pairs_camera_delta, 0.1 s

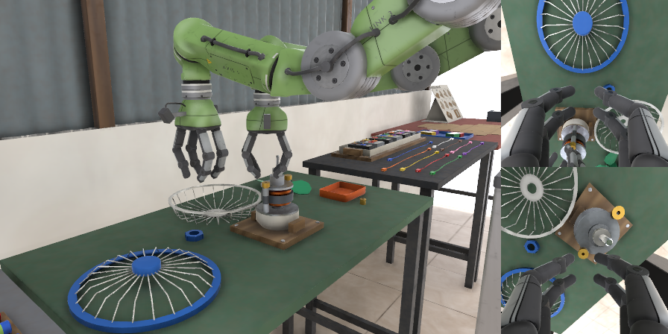R 38 8 892, 1 97 23, 100 0 -3, 29, tips 18 -22 147, 18 23 146, -18 22 146, -18 -22 147. L -103 10 792, 1 97 23, -75 -14 65, 28, tips 18 22 146, 18 -22 147, -18 -22 146, -18 22 147. Base. Camera 1143, -1 -97 -23

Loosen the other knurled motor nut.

R: position x=+11 y=-41 z=+3 rotation rx=+0.1 ry=+2.4 rz=+0.3 grip=-1 thumb thumb_x=+0 thumb_y=+0 thumb_z=+0 index index_x=+0 index_y=+1 index_z=+0 middle middle_x=+0 middle_y=-1 middle_z=+0 ring ring_x=+0 ring_y=+1 ring_z=+0 | L: position x=+10 y=-4 z=+7 rotation rx=+0.0 ry=+1.7 rz=+0.3 grip=+1 thumb thumb_x=+0 thumb_y=+0 thumb_z=+0 index index_x=+0 index_y=+0 index_z=+0 middle middle_x=+0 middle_y=+0 middle_z=+0 ring ring_x=+0 ring_y=+0 ring_z=+0 | base forward=+0 left=+0 turn_left=+0.0
